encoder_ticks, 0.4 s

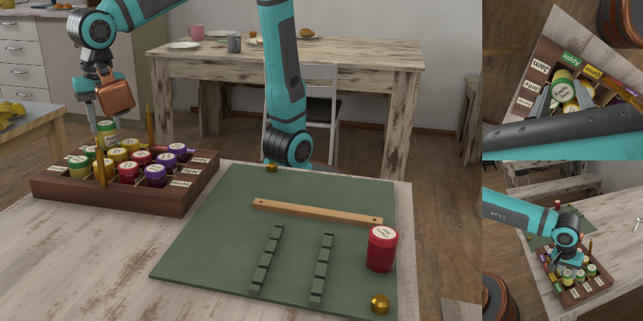R joints 23 5 104 0 71 -76, 642 -252 106, 0 0 -100, -80 61 0, 43. Camera 1388 472 467, -82 -40 -42, -44 90 -1
2315,2105,3231,2048,2852,1182,43

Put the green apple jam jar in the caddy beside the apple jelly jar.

2314,2118,3264,2048,2807,1182,38
